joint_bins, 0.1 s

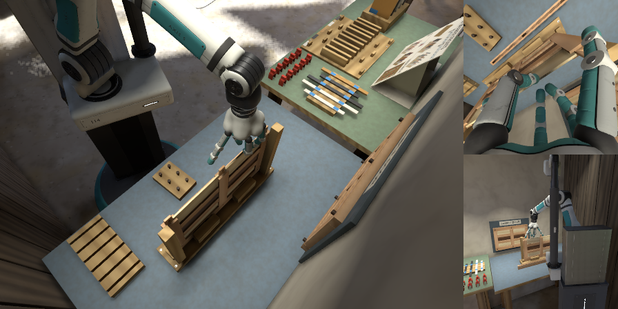R joints -35 16 100 3 59 11, 494 317 309, 4 9 -100, 93 37 7, 17, tips 0 -18 146, 95 -31 142, 10 12 146, -10 13 146, -101 -33 139. Torso joints 649. Base. Camera 845 70 934, -46 27 -85, 44 89 5

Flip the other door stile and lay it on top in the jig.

130 121 134 128 129 126 57 128 125 128 131 127 126 129 130 128 127 130 128 127 128 127 128 128 128 128
